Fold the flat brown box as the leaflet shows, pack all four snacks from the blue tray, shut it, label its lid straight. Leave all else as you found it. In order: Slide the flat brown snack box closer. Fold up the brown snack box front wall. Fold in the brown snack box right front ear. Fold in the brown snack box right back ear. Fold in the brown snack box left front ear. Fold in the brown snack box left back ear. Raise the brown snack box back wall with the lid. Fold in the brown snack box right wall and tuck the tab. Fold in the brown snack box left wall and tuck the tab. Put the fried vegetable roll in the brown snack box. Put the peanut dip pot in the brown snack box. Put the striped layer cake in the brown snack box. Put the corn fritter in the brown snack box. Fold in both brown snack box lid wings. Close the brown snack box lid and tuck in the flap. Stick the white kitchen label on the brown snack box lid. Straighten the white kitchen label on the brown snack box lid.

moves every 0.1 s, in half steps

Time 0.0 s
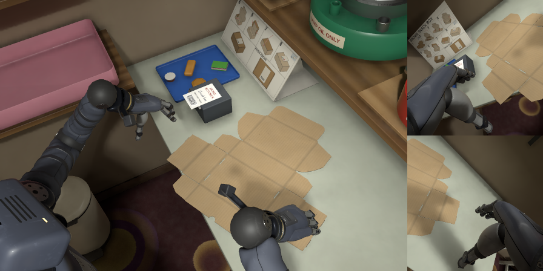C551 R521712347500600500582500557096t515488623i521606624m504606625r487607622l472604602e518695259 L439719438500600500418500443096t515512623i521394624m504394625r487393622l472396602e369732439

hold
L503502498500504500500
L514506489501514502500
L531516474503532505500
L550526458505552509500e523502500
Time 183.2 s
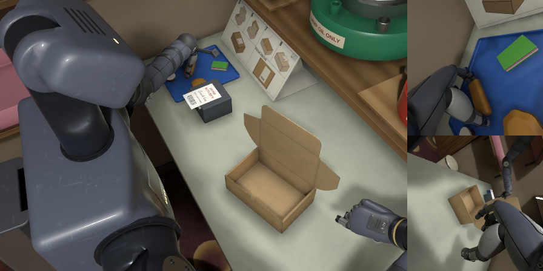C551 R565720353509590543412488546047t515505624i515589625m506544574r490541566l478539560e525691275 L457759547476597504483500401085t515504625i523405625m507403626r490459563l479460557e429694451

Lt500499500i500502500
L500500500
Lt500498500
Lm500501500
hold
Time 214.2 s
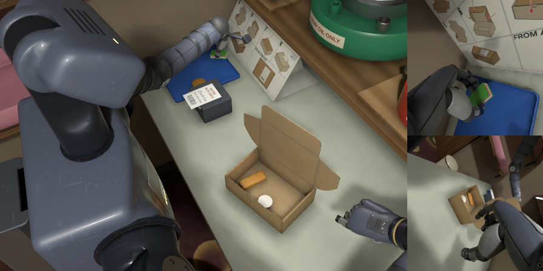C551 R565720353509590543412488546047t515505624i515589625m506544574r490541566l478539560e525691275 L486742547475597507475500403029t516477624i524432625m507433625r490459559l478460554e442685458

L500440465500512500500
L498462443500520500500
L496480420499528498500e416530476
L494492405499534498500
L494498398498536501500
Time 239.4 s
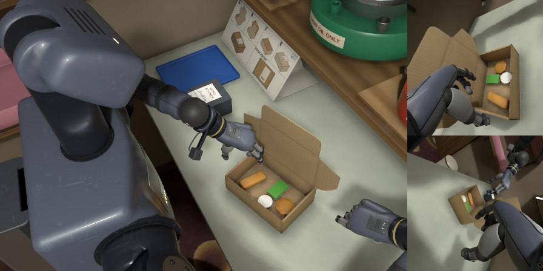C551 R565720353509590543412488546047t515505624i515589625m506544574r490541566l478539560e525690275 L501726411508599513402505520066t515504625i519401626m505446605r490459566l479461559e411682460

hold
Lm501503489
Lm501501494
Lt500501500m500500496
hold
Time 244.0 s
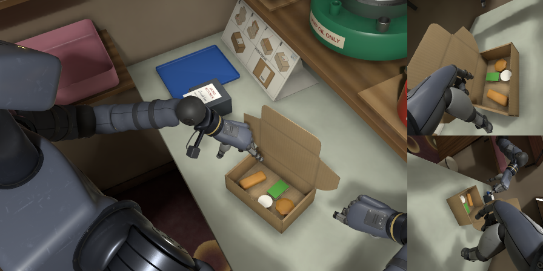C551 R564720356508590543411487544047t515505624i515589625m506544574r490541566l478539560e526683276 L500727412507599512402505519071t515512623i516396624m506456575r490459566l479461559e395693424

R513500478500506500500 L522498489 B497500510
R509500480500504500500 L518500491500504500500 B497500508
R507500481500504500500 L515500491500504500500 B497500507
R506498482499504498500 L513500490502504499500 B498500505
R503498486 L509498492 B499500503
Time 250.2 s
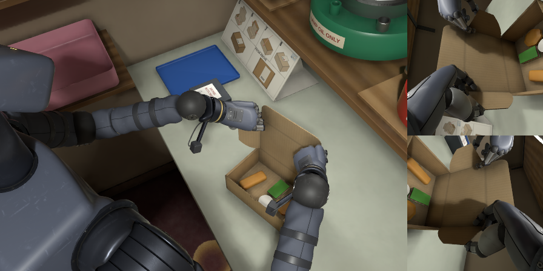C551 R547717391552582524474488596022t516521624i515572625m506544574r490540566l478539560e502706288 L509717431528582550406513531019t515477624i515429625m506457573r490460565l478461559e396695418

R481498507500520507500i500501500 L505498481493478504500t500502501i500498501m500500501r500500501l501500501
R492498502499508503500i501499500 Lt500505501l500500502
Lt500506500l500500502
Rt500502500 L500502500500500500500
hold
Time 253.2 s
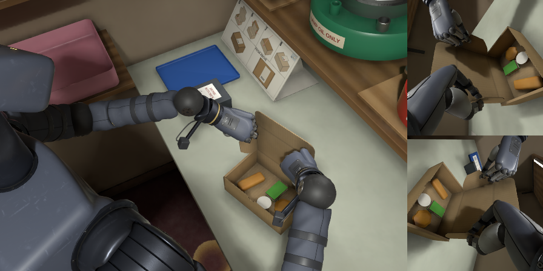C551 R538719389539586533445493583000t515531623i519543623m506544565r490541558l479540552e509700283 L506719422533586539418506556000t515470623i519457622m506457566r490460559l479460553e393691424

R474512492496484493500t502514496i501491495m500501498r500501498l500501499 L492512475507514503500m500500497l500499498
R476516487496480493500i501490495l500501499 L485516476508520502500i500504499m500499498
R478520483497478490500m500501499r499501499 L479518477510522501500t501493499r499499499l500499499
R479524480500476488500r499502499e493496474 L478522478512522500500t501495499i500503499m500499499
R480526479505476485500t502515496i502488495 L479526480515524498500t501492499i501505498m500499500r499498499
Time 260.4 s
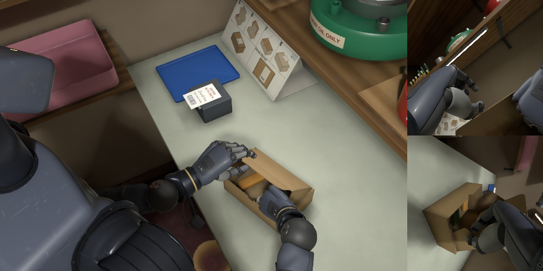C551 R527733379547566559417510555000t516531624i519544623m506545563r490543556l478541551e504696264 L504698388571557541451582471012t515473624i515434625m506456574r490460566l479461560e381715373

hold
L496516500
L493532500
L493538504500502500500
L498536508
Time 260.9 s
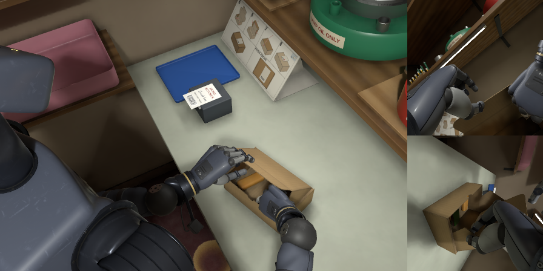C551 R527733379547566559417510555000t516531624i519544623m506545563r490543556l478541551e504696264 L502703387571557541451582471012t515473624i515434625m506456574r490460566l479461560e378715373

L507534512e497498511
L514530515
L511518510
hold
hold
Lt500496500i500504500
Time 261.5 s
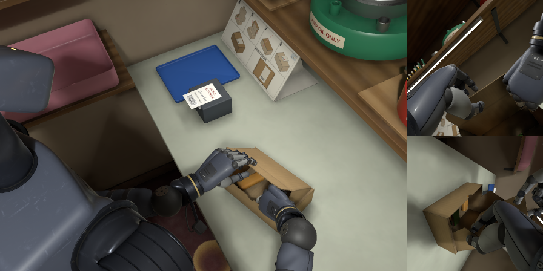C551 R527733379547566559417510555000t516531624i519544623m506545563r490543556l478541551e504696264 L504710390571557541451582472012t515473624i515434625m506456574r490460566l479461560e378715374

L501500502t500495500i500505500
Li500505500
Lt500496500i500505500
Lt500496500i501505500
Lt500496500i501505500
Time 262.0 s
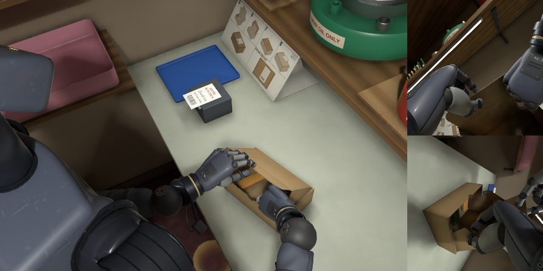C551 R527733379547566559417510555000t516531624i519544623m506545563r490543556l478541551e504696264 L504710390571557541450582472002t515466624i516441626m506456574r490460566l479461560e379715374

Lt500496500i501506500
L500500500t500496500i500500499
Lt500496500i500499499
Lt500496500
R501502502499500503500 Lt500496500
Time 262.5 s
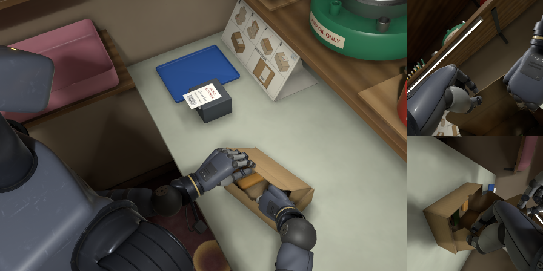C551 R527733379547566559417510555000t516531624i519544623m506545563r490543556l478541551e504696264 L504710390571557541450582472000t515460624i516442625m506456574r490460566l479461560e379715374

Lt500497499i500504499
Lt501490496i502512496m500500498r500500498l500500498
Lt502481491i504521491m500500497r500500497
Lt503477488i505525488m500500497r500500497l501500497
Lm500500497r500500497
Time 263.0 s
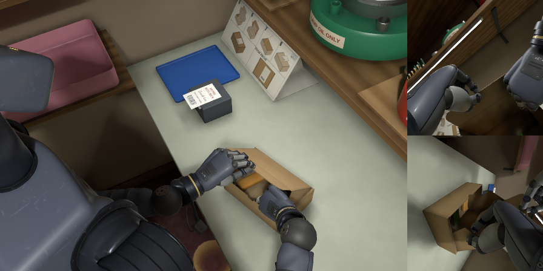C551 R527733379547566559417510555000t516531624i519544623m506545563r490543556l478541551e504696264 L504710390571557541450582471000t516455623i517444625m506456571r490460563l479461557e379715374

Li504525487m500500497r500500497l501499498
Ri502486493 Li505525488m500500497r500500497l500500498
Lm500500497r500500497l500500498
Rt501511497i501489495 Lm500500497l500500498
Rt501504499i501496498 Lm500500497r500499497l500499498
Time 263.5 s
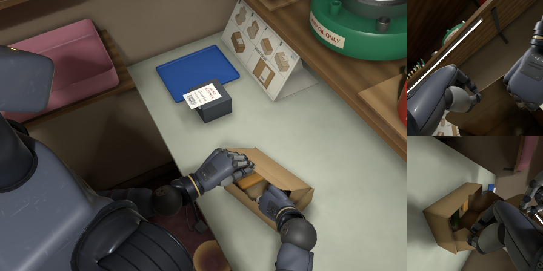C551 R527734379547566559417510555000t516531624i519544623m506545563r490543556l478541551e504696264 L504710390571557541450582472000t516456623i516445625m507456566r490460559l479460554e379715374

Rt500499500i500501500
Rt500498500i500503500 Lt502478489m500500497l500499498
Rt500498500i500507502
Rt500497500i500507501 Lm500499498r499499499
Rt500489500i498523502m500499505r500498504l500500503
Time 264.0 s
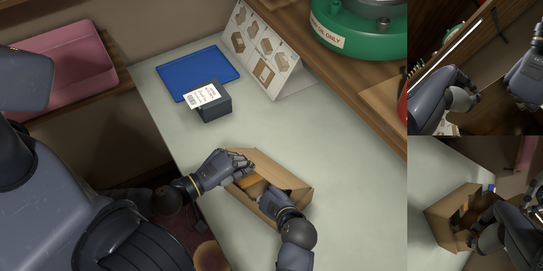C551 R527734379547566559417509555004t515526624i519546624m506545563r490543556l478541551e504696264 L504710390571557541451582472000t516456623i516445625m507455563r490459557l478459552e379715374

R500498500t500488500i498529501m500499506r500499503l500499503
Rt500493500i498523500m500500506r500498507l501498506 Lr500498499l500499499
Rt499500500i498512500m500500502r500499504l500499503
Rt500502500m500500505r500500504l500500503
Rt500502500m500499505r500500502l500500502
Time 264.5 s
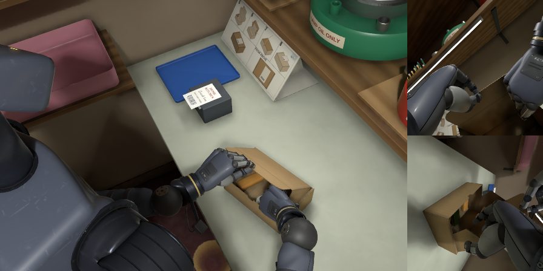C551 R527734379547566559417509555025t515519624i515574626m506544571r490541563l478540557e504696264 L504710390571557541451582472000t516456623i516445625m507455563r490457556l478458551e379715374

Rr500500502
Rr500500502
R496498498r500500501l501500501
R482494485r500499501
R469488472
R472486461499502503500l500500501
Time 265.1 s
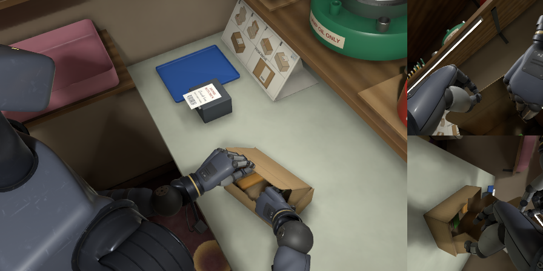C551 R523732376546566559417509555024t515519624i515574626m506543574r490540566l479540559e503695261 L504710390571557541450582472000t516456623i516445625m507455563r490457556l478458551e378715374

R492488456500502507500e494476459
R529490452498498515500e519464465
R562488455494498520500e539458479
R574486483488502523500e549470512
R571486513485504525500e556488546
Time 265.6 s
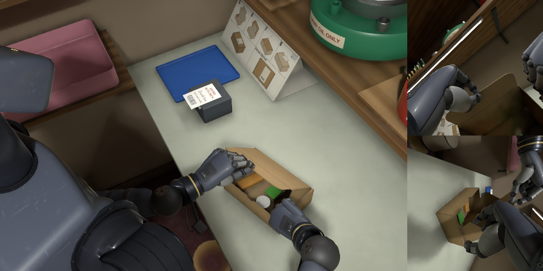C551 R532729366536575555417500555024t515519624i515574626m506543574r490540566l478540560e509686255 L504709390571557541451582472000t516456623i516445625m507455563r490457556l478458551e379715374

R567486534482508528500
R566486547479510527500
R560488553478510525500
R550494559478510525500
R531500570480508524500
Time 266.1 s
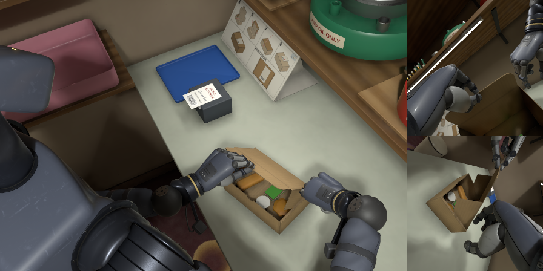C551 R548727377519591537423490563024t515519624i515574626m506543574r490540566l478540560e523687278 L504709390571557541451582472000t516456623i516445625m507455563r490457556l478458551e378715374

R510506583478508522500
R493512593480508521500
R485518598480506521500
R481520600480506521500 Lt502479490i505525487
R480522599482506520500
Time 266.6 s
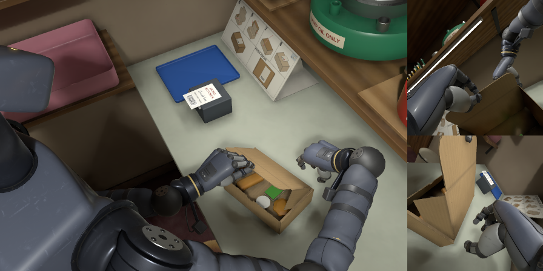C551 R546731402499598518429487570024t515519624i515574626m506543574r490540566l478540560e526686312 L504710390571557541451582472000t516456623i516445625m507455563r490457556l478458551e379715374

R474536584486506515500
R468552566492504510500
R461568547496502505500
R458572535
R474550518
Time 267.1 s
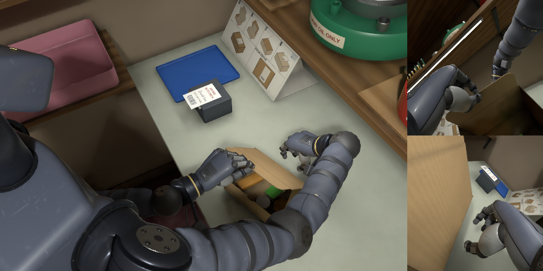C551 R536746418490599510433486573024t515519624i515574626m506543574r490540566l478540560e519684335 L504710390571557541451582471000t516456623i516445624m507455563r490457556l478458551e378715374

R491518505
hold
hold
hold
hold
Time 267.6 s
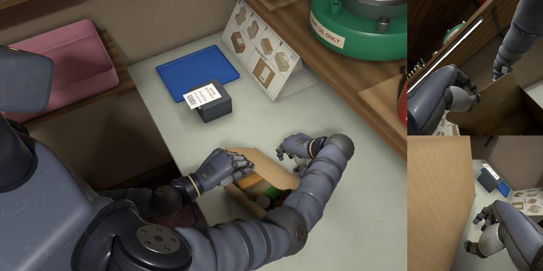C551 R535748419491599510433486573024t515519624i515574626m506543574r490540566l478540560e518684336 L504710390571557541451582472000t516456623i516445624m507455563r490457556l478458551e378715374

R492502491 L505494504507500489500
R484502482 L511490507514500477500
R487502482 L508496505516500472500
R492500491 L502506499516500472500
L497510499515500475500
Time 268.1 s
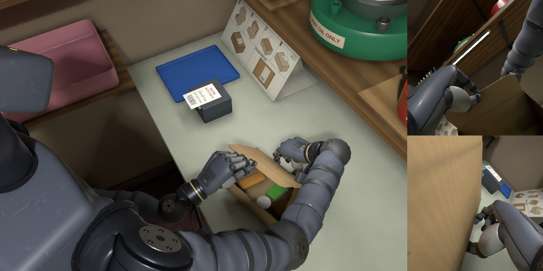C551 R532749416491599510433486573024t515519624i515574626m506543574r490540566l478540560e517688330 L506708391580538546467593481000t516456623i516445625m507455563r490457556l478458551e380715379

L496514498513500476500
R500500500 L494520494508500483500
L493524492505502492500
L497518495
hold
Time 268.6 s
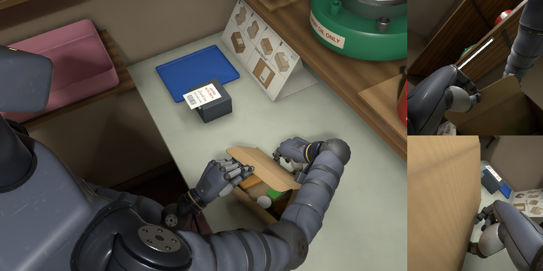C551 R532748416491599510433486573024t514519624i515574626m506543574r490540566l478540560e517688330 L504712390585523548480597488000t516455623i516444625m507455563r490457556l478458551e381714384

hold
hold
L500518500498502501500t501485493i504522489
L498530497498504501500t501488495i504519491
Rt502500500 L497536495499504503500t500491497i503517493
L495538496499502505500t500493497i503515494
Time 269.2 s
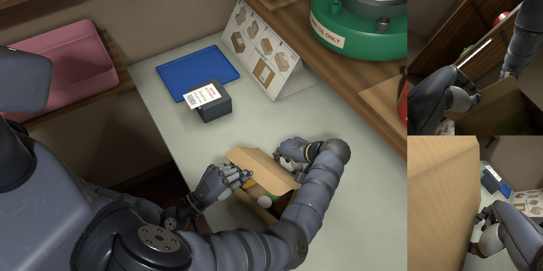C551 R532748416491599510433486573024t513519624i515574626m506543574r490540566l478540560e517688330 L503715388586523546480597489000t515455623i516444625m507455563r490457556l478458551e381713385

L491540494i502514494
Ri500500499 L487540489t500492497i501512495
Rt503501500 L492540495t501491497i502510496
L502538503i502509497
L509536511498498504500
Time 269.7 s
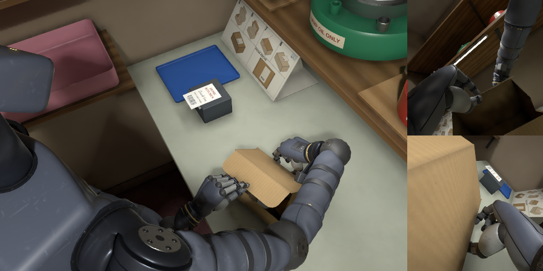C551 R532748416491599510433486573024t514519624i515574625m506543574r490540566l478540560e517688330 L501726386586525545478597489000t515459624i517446624m507455563r490457556l478458551e381714384

L512536512497498507500i501508497
Rt502501500i500501500 L514532512497500507500t501490497
Rt501506499i500497500m500500499r500500499l501500499 L517530516496500505500
Rt501508499i501494500m500500497r500500497l501500497 L517528516494498506500i501507498
L515524514497498507500t500495498i500502500m500500501r500501501l501501501
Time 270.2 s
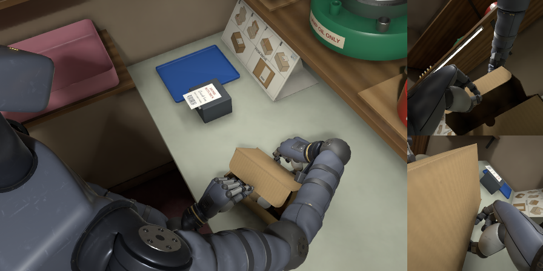C551 R532749416491599510433486572019t514523624i515572625m506543573r490540565l479540558e517688330 L504734390585529545475596486000t515458624i517447624m507455563r490457556l478458551e386713384

Rt501503500m500500497r500500497l500500497 L507514508m500501502r500501502l501501502
Rt501499500i500499500m500500497r500500497l500500498 Lt500500501i500499501m499502512r500503510l501503509
Rt501497500i500501500r500501498l500501498 L500502500498500501500i500502501
Rt501496500i500502500 Li500503501
Rt501497501i500503501m500500501r500501501l500500501 Li500504500m500499502
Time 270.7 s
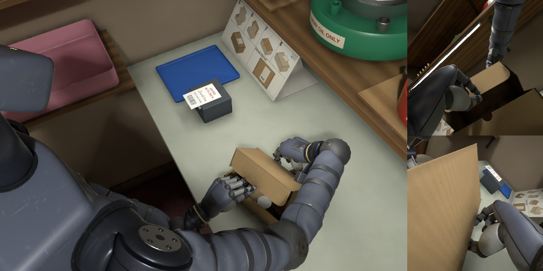C551 R532749416491599510433486573018t514524623i515570625m506543568r490541561l478540555e517688330 L505736390584531545473595486000t515459625i516445626m506457574r490460565l479461559e387713384

Rt501497501m500500502r500500502 Lt501493498i501506498m500499499
R500498500r500500502l501499502 L500498500t501490496i502509496m500500497r500499498l500500498
R503492498496502498500i500501500m500500502r500500502l501499502 L500488504498498504500t501493498i501506498m500500497r500500497l501500497
R506484499494504494500m500500502 L500482507495498508500i501505498m500500497r500500497
R502478499492502491500r500500501 L500486504496498509500m501500497r500500497l501499498
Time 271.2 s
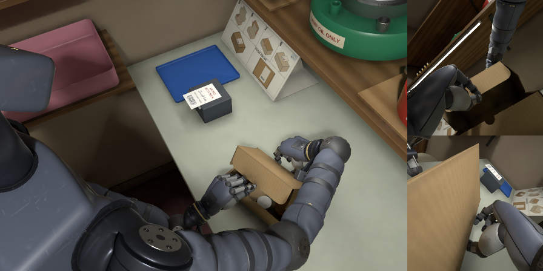C551 R533747416493599508433489574022t515521624i515573626m506543571r490541564l479539558e518688329 L505734391583534545470594483000t515457625i517447626m506456571r490460563l479461557e385713384

R497478499492500491500t500498500i500501500m500500503r500500502l500500502 L501492502496500509500t501495498i501505498m501500497l500499498
R495480499490500492500 L502494503495500508500m500500498r500499498
R489478493491500494500t501498500r500500502 L502496503495500508500t500496498i500504499
R476466480 L504496502495500508500
R466454467t501500500 L503496501495500508500
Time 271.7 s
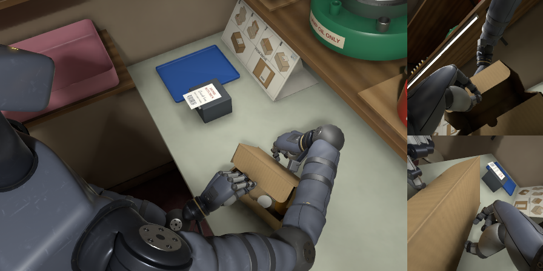C551 R530740414499600501433499574024t514519624i515574626m506543574r490540566l479539559e520688325 L506733392579542544463591480000t515458624i516446626m506456568r490459561l479460555e383714383

R456440459 L500496500497500507500
R451432455 L500496500498500504500
R452432456498500501500 L501496502498500504500i501503499
R458444462 L501500502t501496498
R470480474t502500501 L499510498
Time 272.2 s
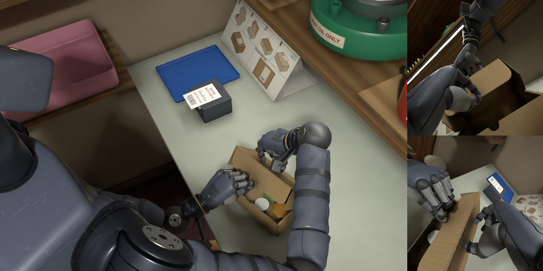C551 R519723402500600501433499574024t514519624i515574626m506543574r490540566l479539560e523689310 L506732392578547543459588478000t514458624i517447626m506456568r490459561l479460555e381714382

R483512487 L496516498498500501500
R491524494 L496516498499500503500
R495524496t502500500 L498516497499500505500
R495524496 L499514498497500507500i500502499
R498524497 L499512498495500508500
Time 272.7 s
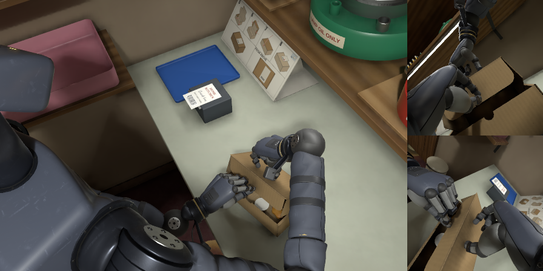C551 R516727400499600500433499574024t515519625i515574626m506543574r490540566l479539560e522691308 L505737391576550542456587476000t515459624i517448625m506456568r490459561l479460555e381714381

R498524497 L500510500495500508500t500496499i500501500
R498522497 L500510500495500508500
R499522498 L499510498496500505500
R499520498t502500499 L498508497498500504500
R496520498 L496506498
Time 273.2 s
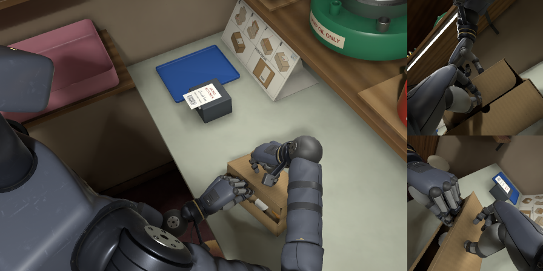C551 R515732399499600500433500574024t516519624i515574626m506543574r490540566l479539560e521693306 L504740390573556540451583473000t514460624i517448625m506456568r490459561l479460555e380715379

R496520498 L496504498t501496498
R496518498t501501500 L496504498
R498516497 L496502498i501500499
R498514497 L497502499
R499512498t500501501 L500502500i500499500
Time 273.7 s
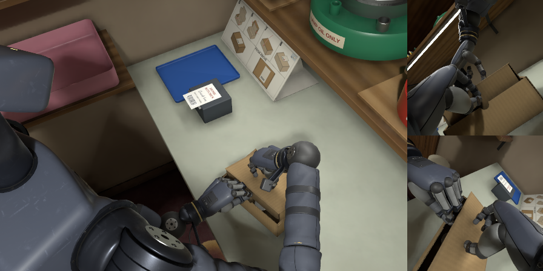C551 R514735398499600500433499574024t516519624i515574626m506543574r490540566l479539560e520694305 L503741389573556540451583473000t515460624i518449624m506456568r490459561l479460555e379715379

hold
Li500499501
R500506500t500501500i499501500 Lt500496499
Li500498500
R500504500 Lt500496498i500498500
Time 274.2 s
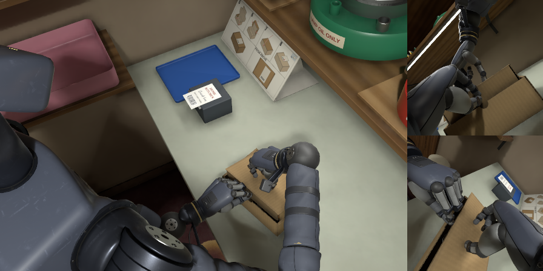C551 R514736398499600500433499574024t515520625i515574625m506543574r490540566l479539560e519694305 L503741389572556540451583473000t515460624i518449625m506456568r490459561l479460555e379715379

R501500497500504500500t501500500 Lt500496498
R500496496500506500500 L499498498i500498501
R496494493t502500500i501500500 L491496494500502500500t500497499
R489494490 L481494493499504503500
R486496488 L471488499497504507500t501495499i501503499
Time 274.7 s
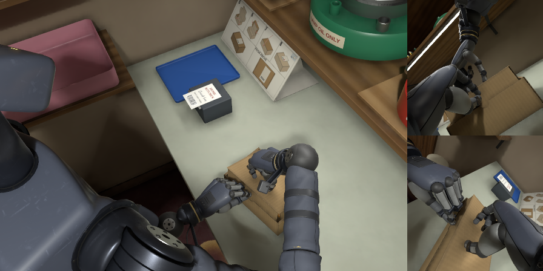C551 R513735396499600500435500576024t515520624i515575626m506543574r490540566l479539560e519694303 L501740388573557539450582474000t515459623i518446626m506456568r490459561l479460555e376715379

R486502488t501499500 L461480512495504510500t501491497i501508497m500500499r500499499l500499499
R488518491500502500500 L450470530494502513500m500500497r500499497l500499498
R491530494 L443464541492500514500t500499500i499501500
R493532492 L441460545490500515500m500499499r500500499
R495528496 L448464538492500514500i500501500m500500501r500500501
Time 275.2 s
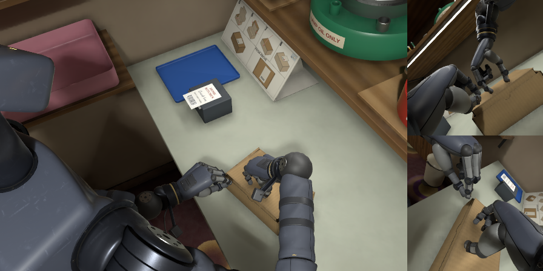C551 R510739394500600500436500577024t515519624i515575625m506543574r490540566l479539560e518696300 L489733395567566534441575470000t514458623i518446626m506456566r490458558l479459553e360713380

R496526498 L472480519496500509500l500500501
R497520499i500499500 Lm500500502r500500501
R500510500t499500500 L500502500t501498499i500502499r500501501
Lt501494497i501507497r500500501
Lt501497499i500503499m500500497r499499498l500500498
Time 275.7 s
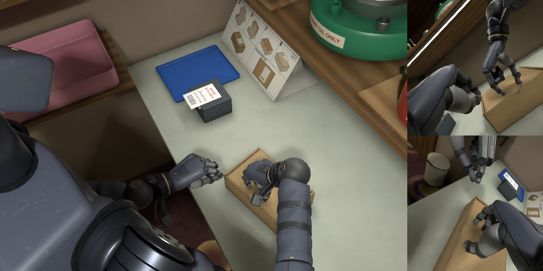C551 R509743394499600500436499577024t516519624i515575625m506543574r490540566l479539560e516697299 L483730398563571532437571468000t514458623i518447625m506456568r490459560l478459554e357712383

Lt501499500i500501500m500500498r499499499l501500499
R502502499 Lm501500500l501500500
Rt499502500i500498500 Lm500500502r500501501
R515476498505506504500t499505500i500495500 Li500502499r500501501l500500501
R535442493512514509500
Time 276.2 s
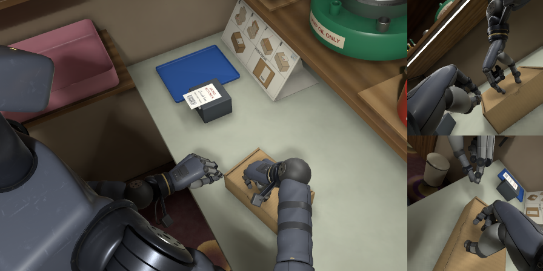C551 R510742393498600502437498578022t515521624i515572626m506543574r490540566l479539560e517697298 L483730399563571532437571468000t515458623i518446626m506456567r490459560l479459554e357712383

R560436487515524510500t500505500i500495500 Lt501498499r500500501
R579460480513530506500t500503499i500496499
R590480476510534505500t500499500i500499500 Ll501501501
R597486474509536504500t500502499i500497499
R597488474509536504500t501509498i501491498m500500498r500500498l500500498
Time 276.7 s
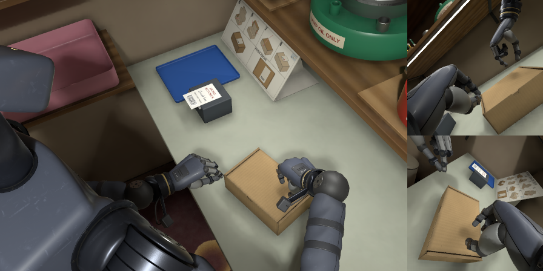C551 R529732389494599514459485590015t515525624i515568625m506543574r490540566l479539560e520693287 L483730398563571532437571468000t515458623i518446625m506456568r490459560l479460555e357712383

R594488474509534504500t501515496i502485496m500500497r500500497 Lt501497500
R566492481507524503500t499497501i499503501m500500499r500499500l501500500 Li500503499
R528496492503510501500t499493502m500501502r500500502l500500502
Rm500500502
hold
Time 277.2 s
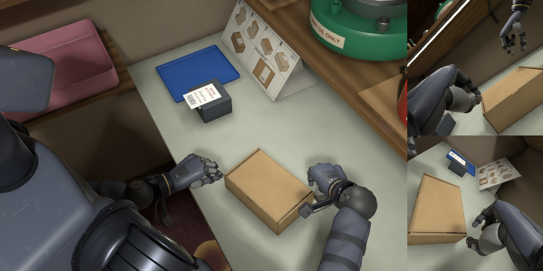C551 R546729385495598520479479595013t515527624i515567625m506544574r490540566l478539560e520691283 L483730399563571532437571468000t515457623i517446625m506456568r490459561l479460555e357712383

hold
hold
Lt500498499i500501500
Lt500507502i499491503m500501507
Lt500522503i500474503m499497528r500500501
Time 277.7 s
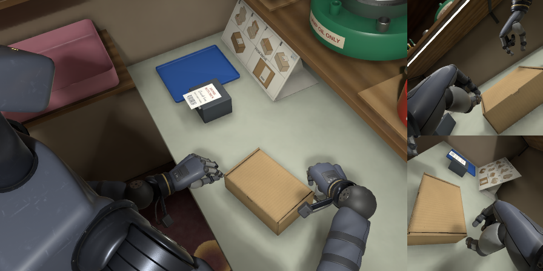C551 R546729385496598520479479595014t515526624i515567625m507543574r490540566l478539560e520691283 L483730399563571532437571468000t514458623i517443627m506456569r490459561l479460555e357712383

Lt500542503i503456499m499475550r500501503l500500502
Lt501547498i505459495m500441547r500502503l500500503
Lt501534496i506472495m501443527r500501503
Lr500500502l500500502
Lt500506498i503493498m501487499r500500502
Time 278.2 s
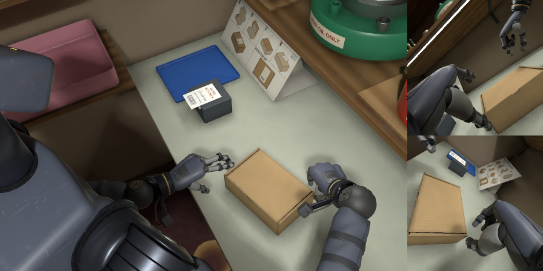C551 R546729385496598520479479595014t515526624i515567625m507543574r490540566l478539560e520691283 L483730399563571532437571468096t515511623i523398625m506398626r490460565l478460558e357712383

hold
L496500509502500499500t500495501i500504500m500506499r500500501l501501501
L486502534503498498500t500486501i500512501m500512500
L475506559506496494500t500483501i500513500m500513500
L471506569508496493500t500486500i500512500m500513500
